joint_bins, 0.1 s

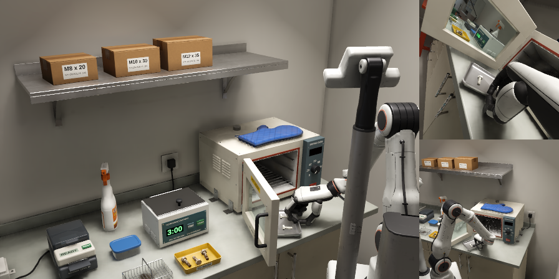R joints -15 14 131 -86 -64 59, 402 304 7, -1 29 -96, -7 95 29, 0, tips 25 58 154, 26 77 156, 9 61 101, -14 57 90, -30 56 81. Torso joints 513. Camera -1057 289 906, 91 23 -35, 24 -97 -1

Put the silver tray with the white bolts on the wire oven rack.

130 128 128 132 122 127 0 128 129 128 128 127 128 128 128 127 128 128 127 128 128 128 128
